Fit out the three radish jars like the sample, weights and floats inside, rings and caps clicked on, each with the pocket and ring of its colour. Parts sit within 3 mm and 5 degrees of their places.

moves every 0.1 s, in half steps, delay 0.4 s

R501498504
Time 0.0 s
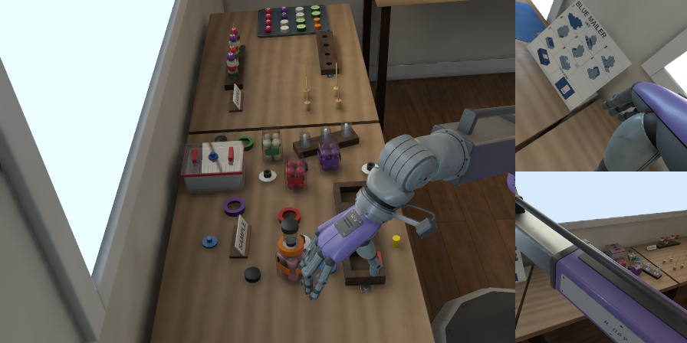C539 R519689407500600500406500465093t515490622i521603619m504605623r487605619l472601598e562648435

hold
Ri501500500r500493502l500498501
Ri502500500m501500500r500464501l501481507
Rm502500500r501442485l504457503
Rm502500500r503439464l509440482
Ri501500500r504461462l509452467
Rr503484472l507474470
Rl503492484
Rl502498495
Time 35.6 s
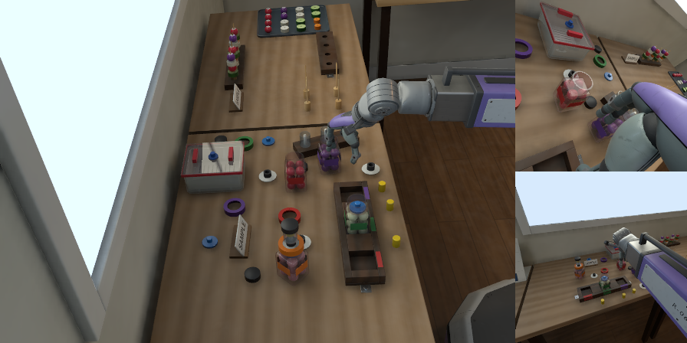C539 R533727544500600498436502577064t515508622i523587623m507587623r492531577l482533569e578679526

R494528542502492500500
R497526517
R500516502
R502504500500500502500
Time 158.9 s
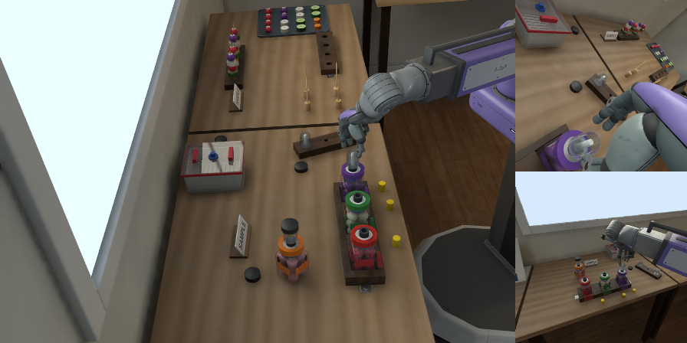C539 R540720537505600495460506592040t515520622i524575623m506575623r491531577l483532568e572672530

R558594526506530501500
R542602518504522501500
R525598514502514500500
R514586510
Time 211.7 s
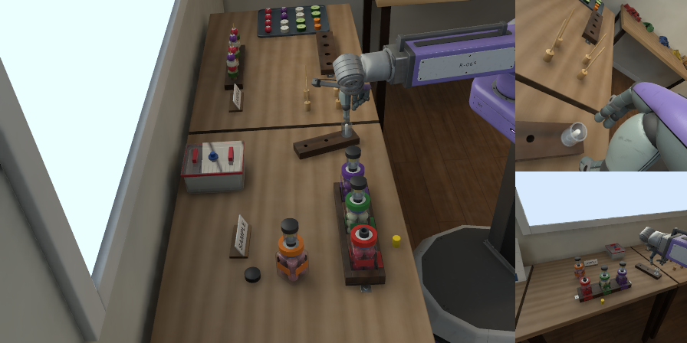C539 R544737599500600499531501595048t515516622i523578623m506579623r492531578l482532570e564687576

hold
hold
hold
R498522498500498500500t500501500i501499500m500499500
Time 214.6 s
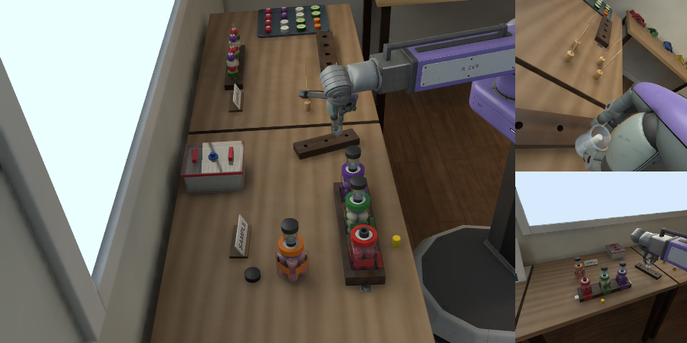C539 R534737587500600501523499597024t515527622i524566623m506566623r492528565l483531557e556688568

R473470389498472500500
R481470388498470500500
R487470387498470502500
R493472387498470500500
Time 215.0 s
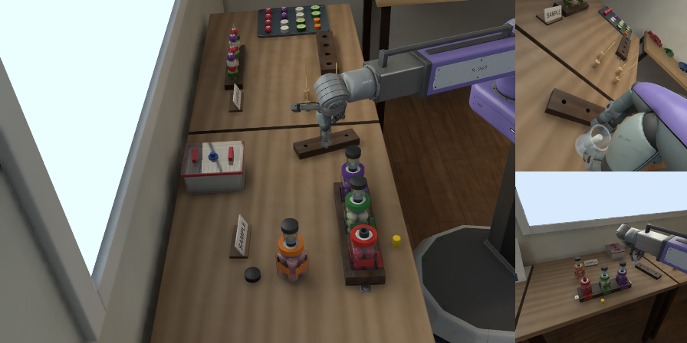C539 R524730566501600501504499600024t515527622i524566623m506566623r492528565l483531557e550683550

R501474388498472500500
R509474386498470500500
R517476387498470500500
R524478390498472500500
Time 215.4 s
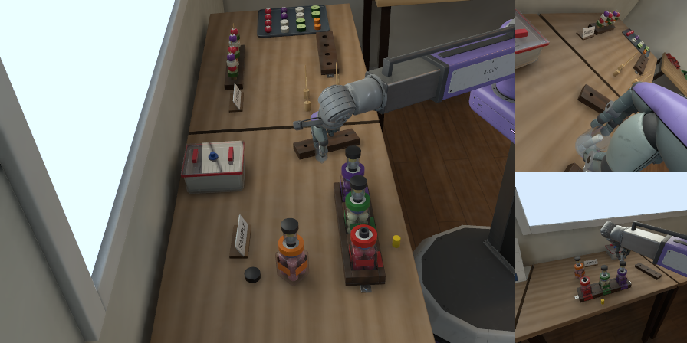C539 R520725543500600501484499599024t515527622i524566623m506566623r492528565l483531557e550678530

R530480390498472500500
R536480391498472500500
R543482392498472500500
R548486397498472500500
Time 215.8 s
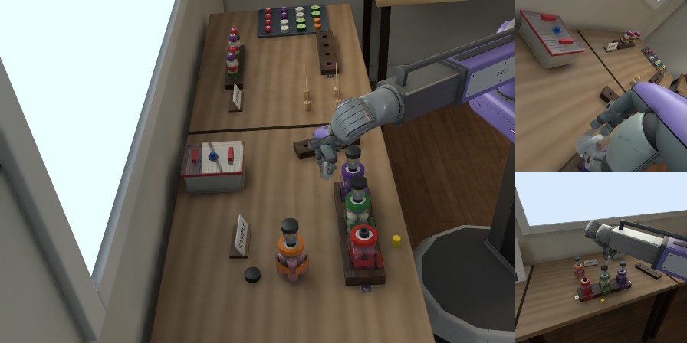C539 R522720519500600501464499593024t515527622i524566623m506566623r492528565l483531557e554673512

R550490401498474498500
R546498418498478498500
R539504436500484500500
R529512458500488500500
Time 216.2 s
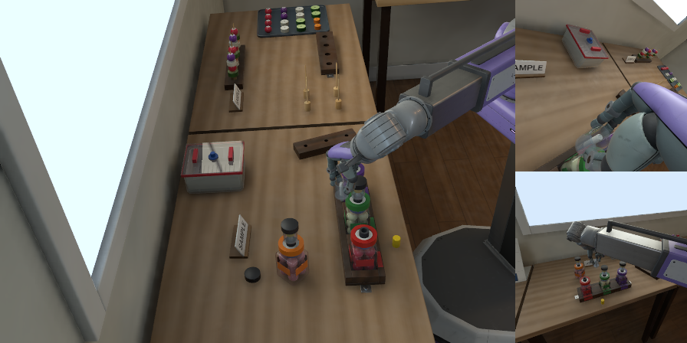C539 R530716496500600501446499584024t515527622i524566623m506566623r492528565l483531557e563670495

R515518481
R506518497
R500510502
hold
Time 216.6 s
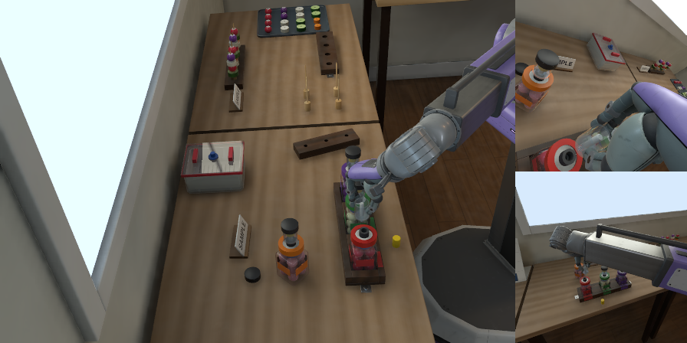C539 R538717480500600501435499576024t515527622i524566623m506566623r492528565l483531557e574670482

hold
hold
R501496504498500502500
R499496506495500505500
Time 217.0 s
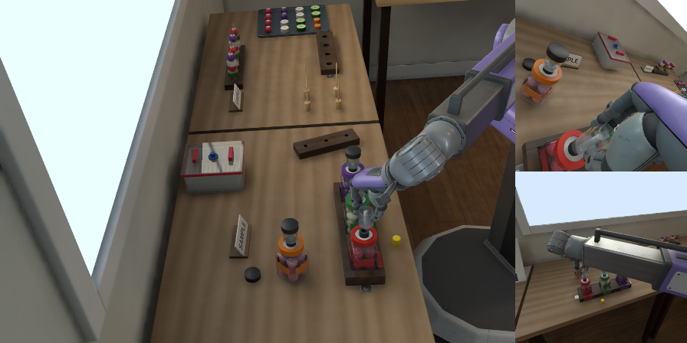C539 R539720478500600501434500575024t515527622i524566623m506566623r492528565l483531557e575672480

R499498506495500507500
R499504506
R501508504
R500510502
R500508502
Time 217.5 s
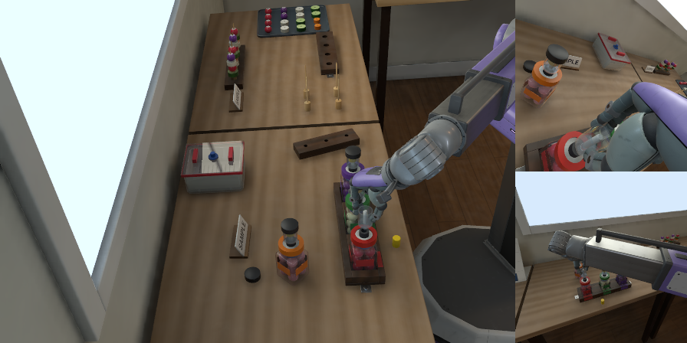C539 R539719478498600499434500575024t515527622i524566623m506566623r492528565l483531557e576672480

R500510502
R501510504
R501510504
R500510502
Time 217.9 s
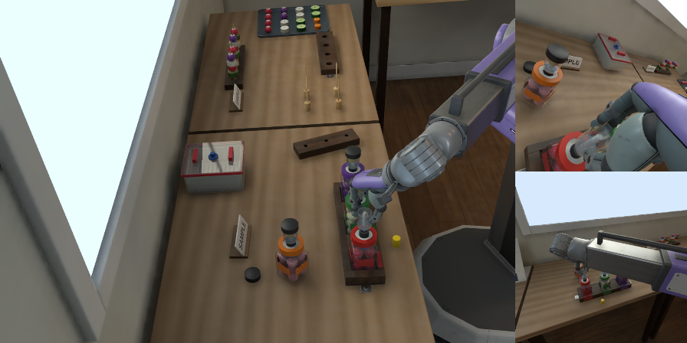C539 R539721479497600498434499575024t515527622i524566623m506566623r492528565l483531557e577674481

R502510502
hold
hold
hold
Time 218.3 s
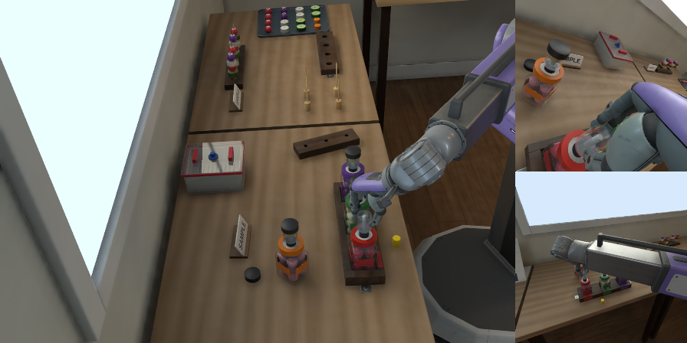C539 R539724479497600498434499575024t515527622i524566623m506566623r492528565l483531557e577676481

Rt500511497i499493498m500495498l501500500
Rt500502500i500499500m500499500r500500499l501500500
Rt500499500i500501500m500501500r500500501l500500501
Rr500500501l500500501
Rt500499500i500501500m500501500r499500500
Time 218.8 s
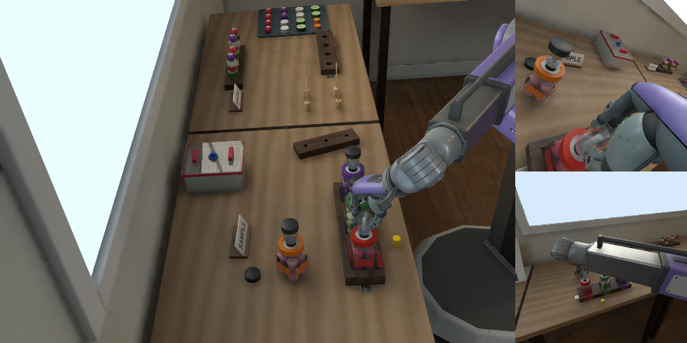C539 R539725479497600498434499575024t515527622i524566623m506566623r492528565l483531557e577677481

R500496502i500501500m500501500r500500499
Rt500496500i500504500m500504500
R500494502t500494500i500508500m500507500r500500503l500499504
R501490504t500495500r500500505l500501509
R501486504t500499500i500504500r499502508l500501506
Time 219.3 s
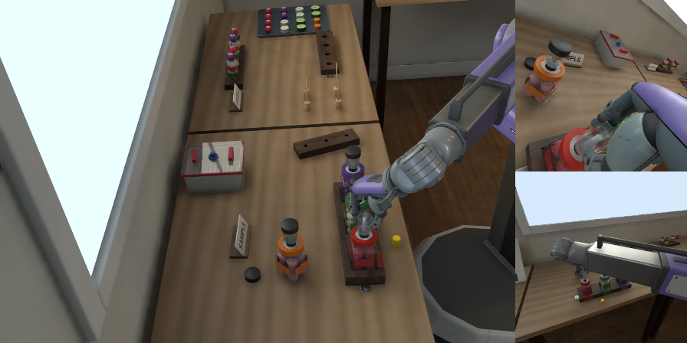C539 R539725479497600498434499575029t515524622i524568623m506568623r492528566l483531557e577677481

R501476504r499502506l500501504
R503468504r499501503l500500502
R512470512500502500500r500501503l500500502
R529482523500504498500r500501503l499501506
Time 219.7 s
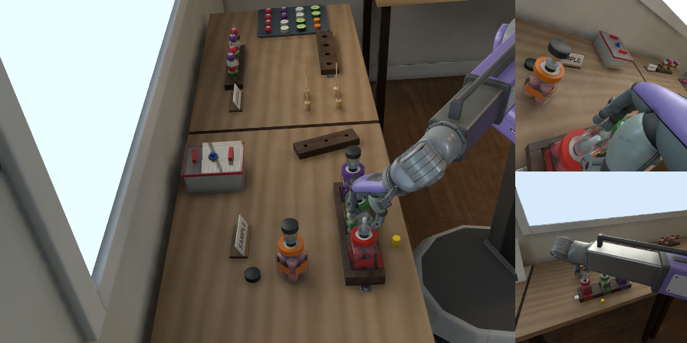C539 R539724479497600498434499575041t515519622i524575623m506575623r492528570l483531563e577677481

R550506539500506498500
R567528552502508498500r500501502l500501504
R572552556502510498500
R569574552501510496500
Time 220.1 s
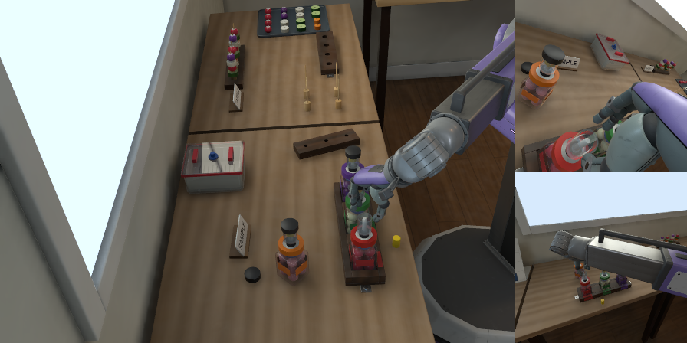C539 R540719480497600498434499575040t515520622i524576623m506575623r491530576l483531566e577672482

R557592542501508496500
R541600533
R524596520502502498500
R514586512
